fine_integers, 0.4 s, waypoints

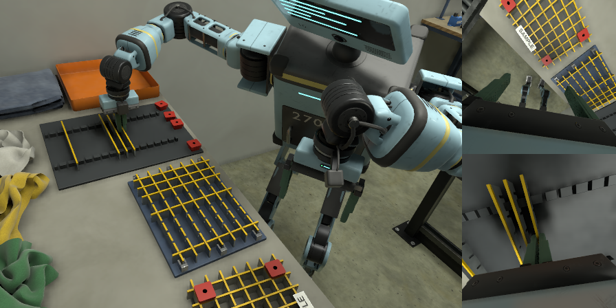R 288 -610 36, -1 -1 -100, -82 57 0, 4. L 540 59 257, 0 0 -100, 0 -100 0, 110. Base. Camera 1065 76 730, -74 -28 -61, -42 90 10
28768,-60963,3589,14534,-27731,91,351,53969,5904,25673,31415,2,0,11000,0,0,0

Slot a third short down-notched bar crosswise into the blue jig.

28766,-60968,5191,14546,-27727,101,36,53976,5902,25670,31416,3,-2,11000,0,-9,-1
